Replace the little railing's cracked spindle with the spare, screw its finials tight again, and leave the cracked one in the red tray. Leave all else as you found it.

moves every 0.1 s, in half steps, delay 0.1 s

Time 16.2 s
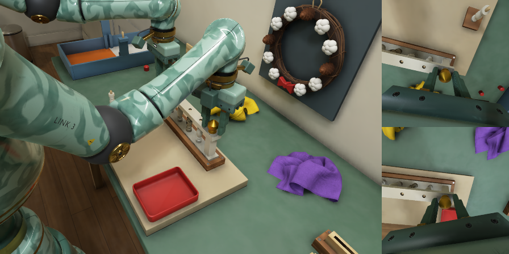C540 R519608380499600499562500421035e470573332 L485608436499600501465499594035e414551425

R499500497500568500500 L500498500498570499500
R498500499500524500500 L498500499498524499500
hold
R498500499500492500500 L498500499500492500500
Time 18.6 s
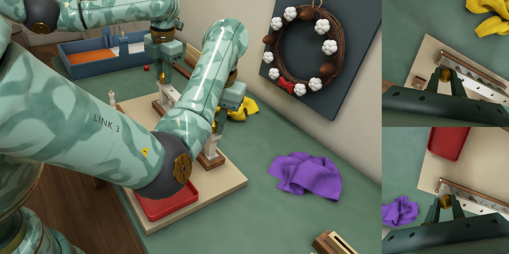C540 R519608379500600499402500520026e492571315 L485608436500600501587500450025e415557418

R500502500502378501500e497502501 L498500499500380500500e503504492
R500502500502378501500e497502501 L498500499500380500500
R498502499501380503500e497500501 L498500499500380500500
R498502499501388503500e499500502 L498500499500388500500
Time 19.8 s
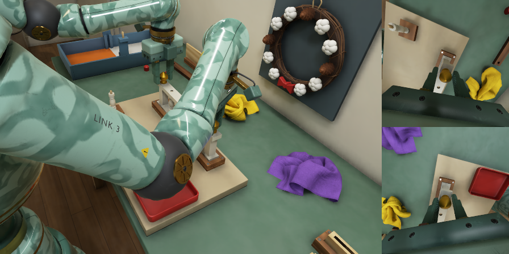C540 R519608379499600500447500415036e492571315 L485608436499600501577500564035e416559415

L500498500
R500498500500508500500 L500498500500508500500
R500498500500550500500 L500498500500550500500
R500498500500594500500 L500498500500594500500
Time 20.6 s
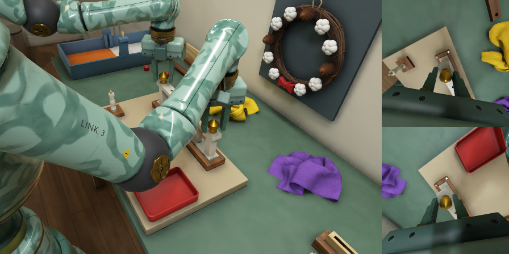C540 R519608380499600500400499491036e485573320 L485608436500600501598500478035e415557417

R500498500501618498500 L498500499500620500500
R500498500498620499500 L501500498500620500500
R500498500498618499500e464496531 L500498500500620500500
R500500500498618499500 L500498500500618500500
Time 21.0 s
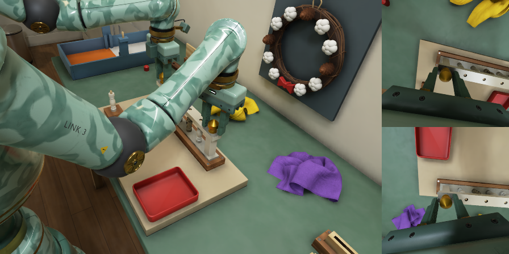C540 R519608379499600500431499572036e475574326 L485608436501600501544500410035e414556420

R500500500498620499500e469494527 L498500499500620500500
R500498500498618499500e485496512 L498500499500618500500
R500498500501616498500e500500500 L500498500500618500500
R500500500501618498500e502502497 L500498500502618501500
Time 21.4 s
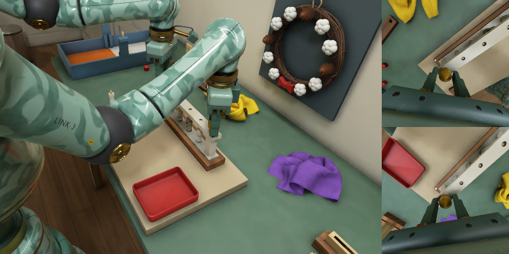C540 R519608380499600500513500599036e470573332 L485608436501600500457500410035e414555422

R498500499500620500500e499500502 L498500499502620501500
R498498499499620502500e501498503 L498500499500620500500
R500498500500618500500e503498499 L500498500498620499500
R500500500500620500500e500500500 L500498500500620500500
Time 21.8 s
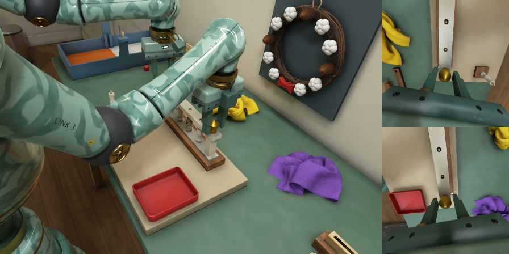C540 R519608379500600500591501542036e470573331 L485608436500600500401500488035e414553424

R498500499500618500500e498500503 L501498498500618500500
R498500499500620500500e502500501 L499500497500620500500
R500498500500620500500e503498499 L498498499500620500500
R501498498500620500500e501498503 L500498500500620500500
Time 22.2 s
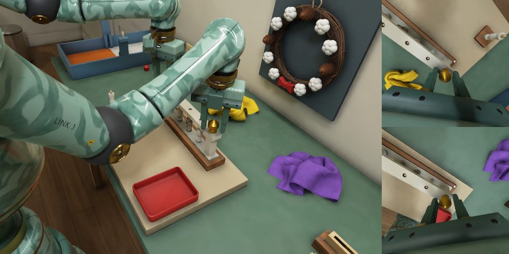C540 R519608379500600499590500456036e470573331 L485608436499600500429499570035e414552425

R500498500500618500500e502500501 L500500500500618500500
R498500499500610500479e509502494 L498500499500610500479
R498500499500570500500 L497498501498570499500
R498500499500526500500 L500498500498526499500
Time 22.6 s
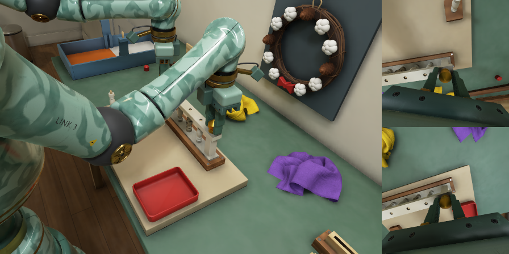C540 R519608379499600499537499407026e470573331 L485608436499600500494500600026e414551425

Re505502496
R500500500500492500500 L500498500500492500500
R500500500500450500500 L500498500500450500500
R500500500500404500500e528506475 L500498500500404500500
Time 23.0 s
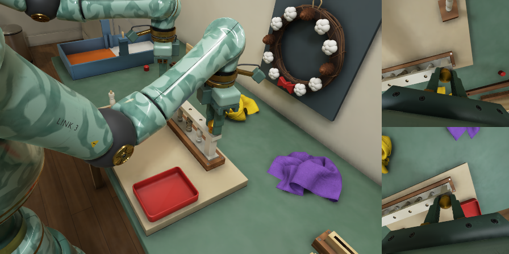C540 R519608380499600499541499409026e471573331 L485608436499600500490500599026e414551425

R498500499500384500500 L500498500500384500500
R499500497500380500500e540502466 L500498500500380500500
R499500497500380500500 L498498499500380500500
R499500497499382502500 L497498501500382500500
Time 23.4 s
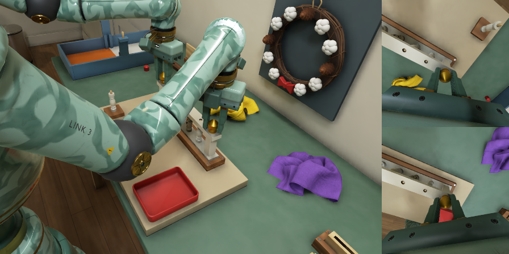C540 R519608380500600500598500482026e480574323 L485608436500600500412500548026e414552424

R499500497499382502500e544494471 L499498502500382500500
R500500496499380502500 L499498502500380500500
R500500496500380500500 L497498501500380500500
R500502496500380500500e540486473 L497498501500378500500
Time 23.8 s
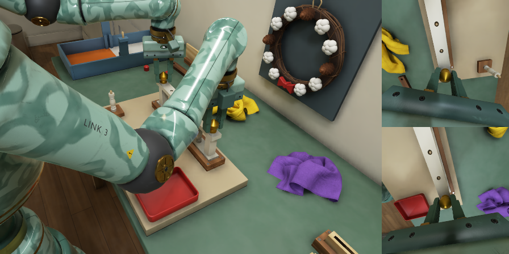C540 R519608380500600500576500565026e488572318 L485608435500600500408500462026e414553423

R500502496499382502500e531486481 L497498501500380500500
R502502497497382501500e514492492 L499498502499382502500
R502502497498380499500e507498497 L497498501499380502500
R502502497500380500500e504500498 L497498501500380500500
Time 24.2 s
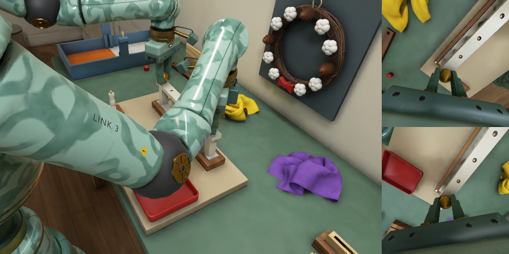C540 R519608380499600500508500600026e492571315 L486608436500600500461500408026e414554422

R502502497500380500500e500500500 L496498500500380500500
R502502497500380500500e497500501 L496498500499380502500
R501502498500382500500e497502501 L497498498499382502500
R501502498500382500500e498502499 L497498498499380502500
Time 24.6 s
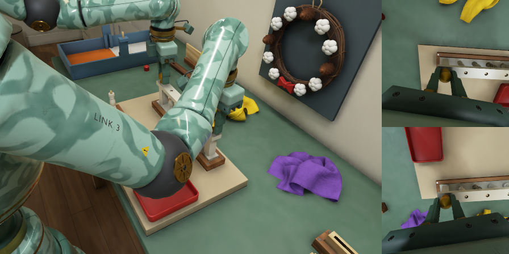C540 R519608380499600499420500560026e492570315 L486608436500600501557501418026e415556420

R501502498502380501500e498502499 L497498498500380500500
R501502498502380501500e497502501 L498498499500382500500
R501502498502382501500e497502501 L499498497500382500500
R501502498502382501500e497502501 L499498497500380500500
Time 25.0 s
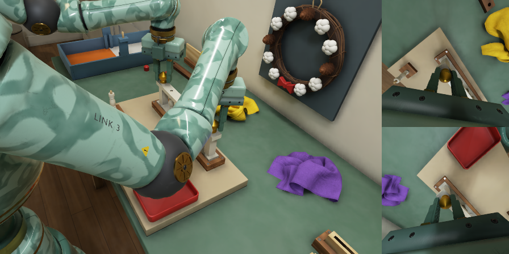C540 R519608380500600499401500486026e492570315 L485608436500600501598500482026e415557418

R498502499502380501500e497502501 L499498497498380499500
R498502499501388503500e496502502 L499500497500388500500
R498502499501430503500 L499498497500430500500
hold
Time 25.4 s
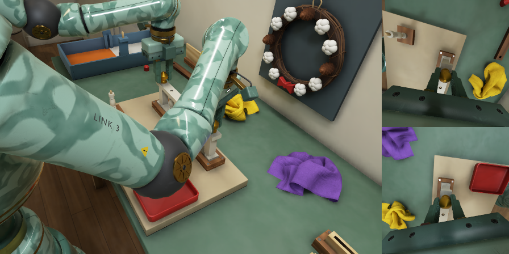C540 R519608380499600500445499416026e492570315 L485608436499600501578500563026e416559415

R499502497500496500500 L501498498500496500500
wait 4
R500500500500500500500
hold
hold
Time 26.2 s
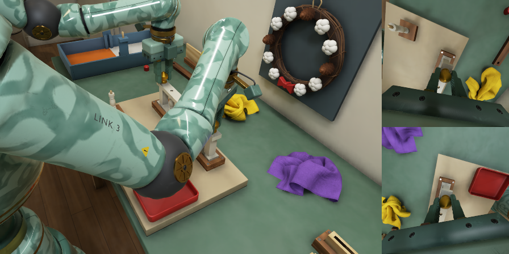C540 R519608380499600500448499415026e493570315 L485608436499600501577500564026e417559415

hold
R499500497500500500510 L499498497500500500510
hold
hold
R500498500
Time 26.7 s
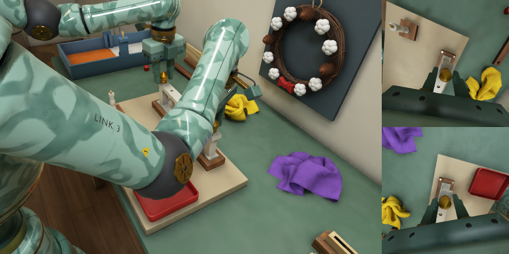C540 R519608379499600500448499415036e493570315 L485607436499600501577500564036e417559414

R499498502500520500500 L499500502500518500500
R499500502500566500500 L500500500500558500500
R498502499500604500500 L500500500500592500500
R498500499500618500500 L498498499498604499500
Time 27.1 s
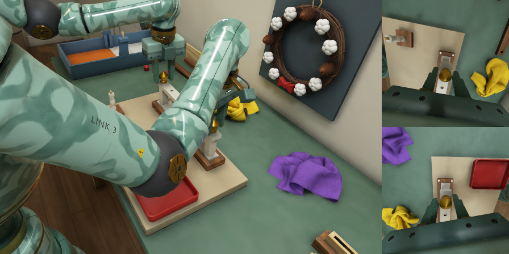C540 R519608379499600500417499445036e488572317 L485608436499600501595500531036e416558416

R499498502500620500500 L497498501498608499500
R499498502498618499500 L500498500500606500500
R500498500498618499500 L500500500500606500500
R501500498498618499500 L498500499500606500500
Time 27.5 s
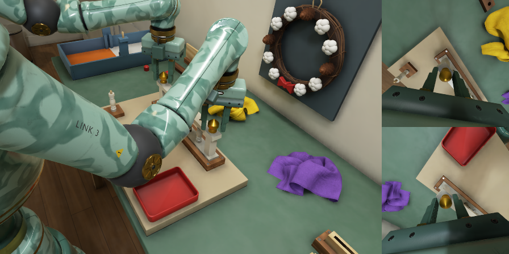C540 R519608380499600500405499531036e479574324 L485608436500600501588500453036e415557418

R500500500499618497500e461500528 L498500499500606500500
R500498500499618497500 L500498500500606500500
R500498500500618500500 L500498500500606500500
R498498499500618500500e473494523 L500500500500608500500
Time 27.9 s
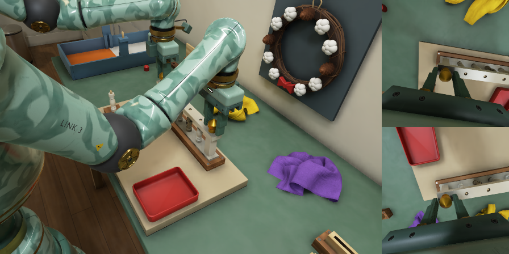C540 R519608379499600500465499594036e471573330 L485607436500600501528500404036e414555421

R498498499498618499500e488498511 L498500499500608500500
R500500500498620499500e499500502 L498498499500608500500
R500500500500620500500e503500499 L501498498500608500500
R500498500500618500500e499498502 L500498500500606500500
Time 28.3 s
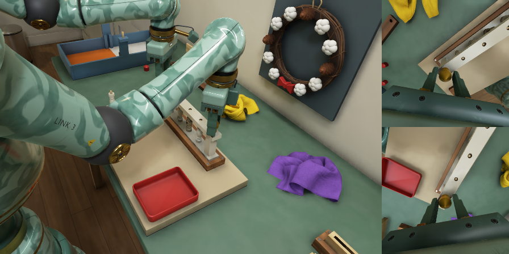C540 R519608380500600500550500586036e470573332 L485607436500600500450500413036e414554422

R498498499500620500500e499500502 L498500499500606500500
R498498499500618500500e504500498 L498500499500606500500
R501500498500618500500e503500499 L498498499500606500500
R501500498500620500500e499498502 L500498500500606500500
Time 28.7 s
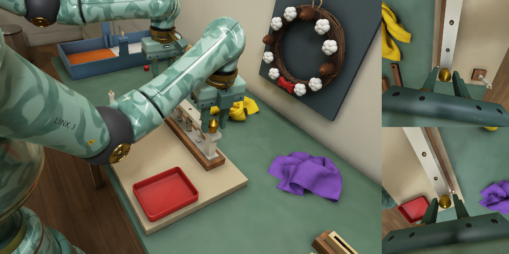C540 R519608379500600500599500515036e470573332 L485607436500600500403500475036e414553423

R498500499500620500500e502500501 L500500500500608500500
R498498499500620500500e503500499 L500498500498608499500
R500498500500620500500e501500503 L498498499500608500500
R500498500500620500500e502498501 L498500499501608498500
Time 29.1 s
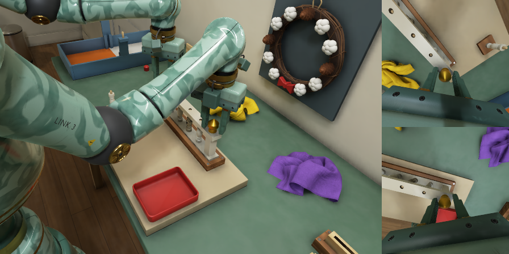C540 R519608379500600499573500432036e469573332 L485607436499600500415499553036e414552424

R498500499500600500479 L498500499500590500479
R498500499500554500500e495498504 L500498500500548500500
R500500500500518500500
hold
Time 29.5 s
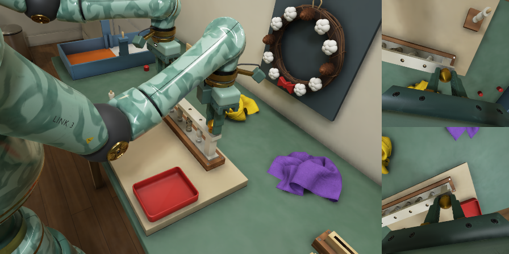C540 R519608379499600499535499406025e469572333 L485608436499600500444500583026e414552425

R501500498500480500500 L500498500500482500500
R500500500500434500500 L500498500500442500500
R500500500500396500500e528508475 L500498500500408500500
R499500497500382500500 L498498499500394500500
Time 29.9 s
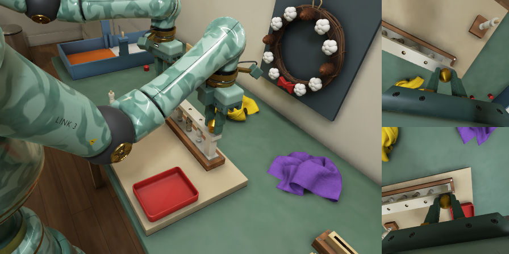C540 R519608380499600499571500429025e472573330 L485608436499600500417500555026e414552424

R499500497500382500500e539506465 L500498500501394498500
R499500497500380500500 L499498502500394500500
R499500497500380500500e542498467 L499498502500394500500
R500500496499380502500 L499498502500394500500
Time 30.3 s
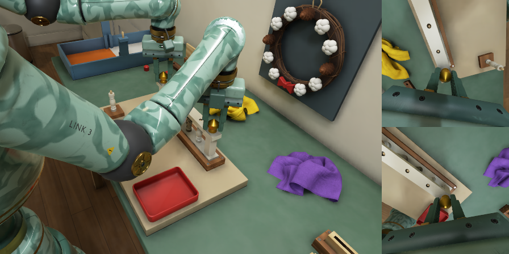C540 R519608380500600500600500499025e478574325 L485607436500600500401500489026e414553424

R500500496499380502500 L497498501500394500500
R500500496500380500500e541492472 L497498501500394500500
R502502497500380500500 L497498501500394500500
R502502497499382502500 L497498501500392500500
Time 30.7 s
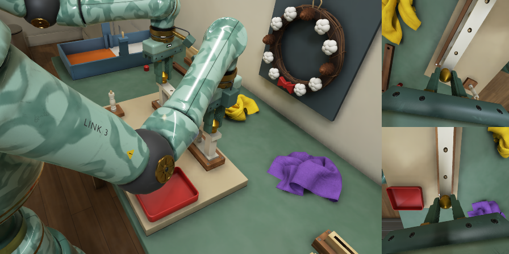C540 R519607380500600500563500578025e486573318 L485607436501600500438500421026e414554423

R502502497498380499500 L497498501499392502500
R502502497498380499500e516494489 L497498501499394502500
R502502497500380500500e503500499 L497498501500392500500
R501502498500380500500e497502501 L497498501500392500500
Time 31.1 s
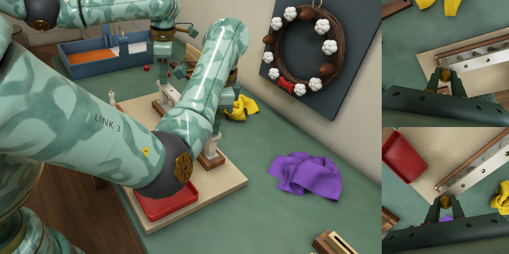C540 R519607380499600500479500598025e492570315 L486607436501600500514500401026e414555421

R501502498500380500500e497500501 L497498501500394500500
R501502498500380500500e498500499 L497498501499394502500
R501502498500382500500e498502499 L498498499500394500500
R500502500502382501500e498502499 L498500499500394500500e500504496
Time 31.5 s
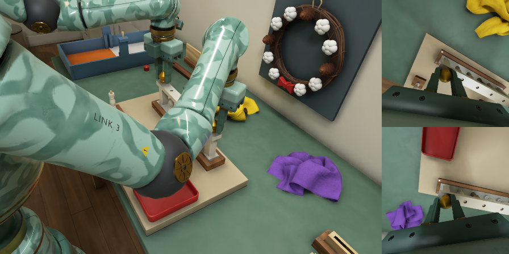C540 R519607380499600499411500545025e492570315 L485607436500600500581500441026e415556419

R500502500502380501500e497502501 L498500499500392500500
R500502500500380500500e497502501 L498500499500394500500
R498502499500378500500e497502501 L498500499500394500500
R497502501502380501500e501500498 L500500500500394500500
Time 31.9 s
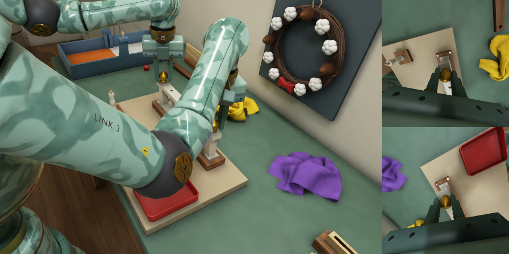C540 R519607380500600499414499449025e492570315 L485607436500600501596500527026e415558417

R497502501501398503500e504498498 L500498500500410500500
R498502499499444502500 L499498497500450500500
hold
R497502501500498500500
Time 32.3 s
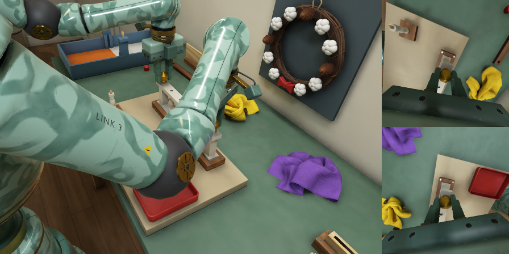C540 R519607380499600499446499416025e493570315 L485607436499600501577500564026e416558415

L500498500
R498500499 L500496500
R498494499 L500490500
R498488499 L500486500
R497484501 L498486499
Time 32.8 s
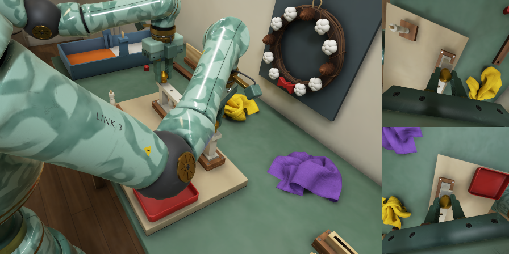C540 R519607380499600499447499415025e494570315 L485607436499600501577500564026e416558415

R498486499 L498488499
R500492500
hold
L500498500
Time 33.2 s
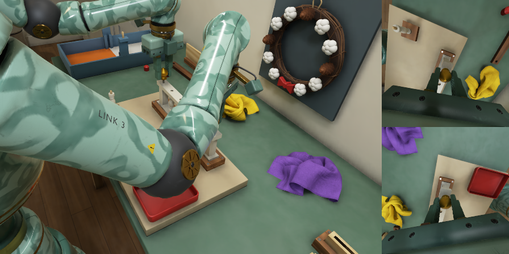C540 R519605380499600500447499415025e495569315 L485604436499600501577500564026e416558415

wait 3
L498498499
hold
hold
R502492494500512500500 L495492504500510500500
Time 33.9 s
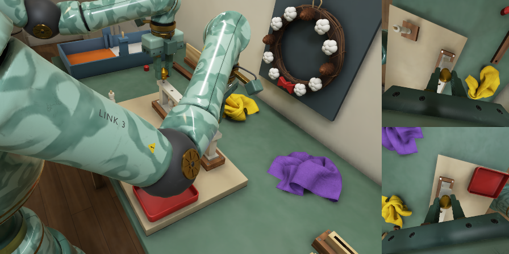C540 R519605380499600500447499415025e495569315 L485604436499600501577500564026e416558415

R506486487500530500500 L490486508500524500500
R507488481500560500500 L487488513498552499500
R508494476500586500500 L485494516500578500500
R508498476500600500500 L483498520500592500500
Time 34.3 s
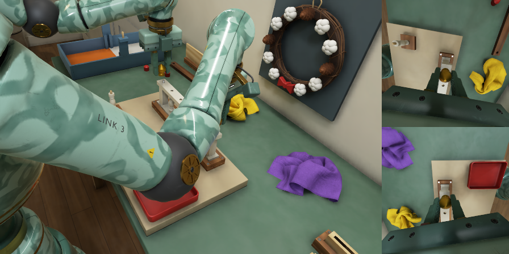C540 R521603377499600500422499437025e495569313 L483602438500600500592500539026e415558417

R509498475498602499500 L480498520500596500500
R509496475498602499500 L481498519500598500500
R509498475498604499500 L481498519500598500500
R508502476500604500500 L481500519500596500500
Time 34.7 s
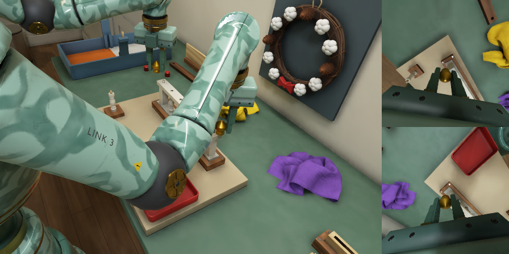C540 R523602371499600500400499510025e491573312 L479602442500600501595500468026e411558422

R508506476500604500500e488510490 L482506517500598500500
R506514480498604499500e482512495 L484518514500598500500
R506524483498604499500e454518516 L486526510499598502500
R502530485498604499500e436520533 L486530510500598500500
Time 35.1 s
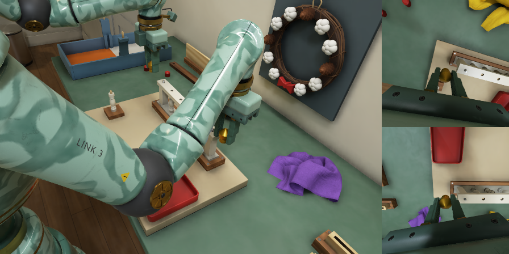C540 R524606366499600500445499583025e483577313 L476606446500600500541500409026e406558426

R502532485498604499500e433514538 L486530510501598498500
R502532485498604499500e437508540 L485534509500598500500
R502532485499604497500e443502538 L487532509500598500500
R502532485498604499500e455500526 L487532509500598500500
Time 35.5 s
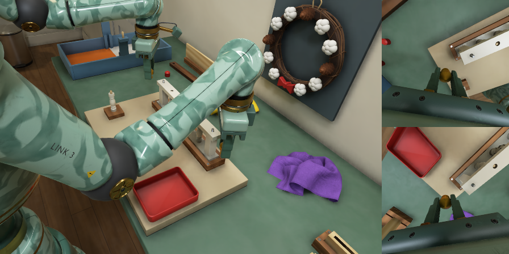C540 R525613363499600500520500598025e470579321 L473613448500600500470500405026e404559427

R502534485498604499500e475502506 L486534510500598500500
R501542487498598499500e486508491 L487546509501586498500
R501554487501588498500e490510486 L491558506501572498500
R501562491501554498500e492508486 L493562503500542500500
